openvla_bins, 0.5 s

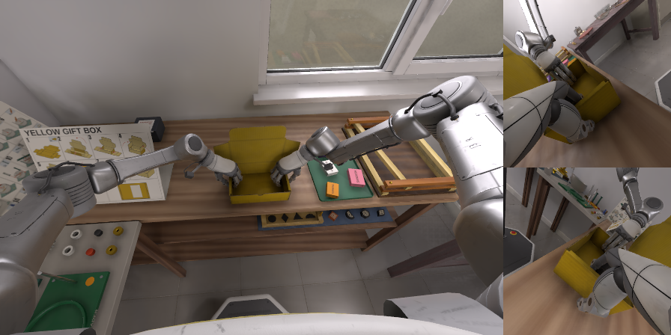R 135 58 823, -6 63 78, -97 13 -18, 32, tips 15 26 134, 25 75 135, 7 74 135, -11 75 131. L -88 68 812, 6 61 79, -100 1 7, 3, tips 18 -45 132, 25 -65 135, 7 -64 134, -11 -63 130. Base. Camera 701, 0 -63 -78

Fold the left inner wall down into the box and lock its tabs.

128 98 91 129 139 142 79 128 128 128 128 128 128 128 128 128 128 128 128 128 128 128 128 128 128 0 127 129 128 128 128 128 128 128 128 128 128 128 128 128 128
